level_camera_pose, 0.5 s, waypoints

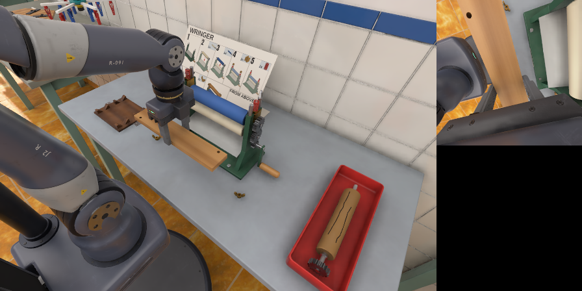R -105 422 440, 1 100 0, 64 -1 77, 57. Camera 607, 1 73 69, 100 -2 0
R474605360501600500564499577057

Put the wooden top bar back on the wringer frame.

R483579371500600500564500577048
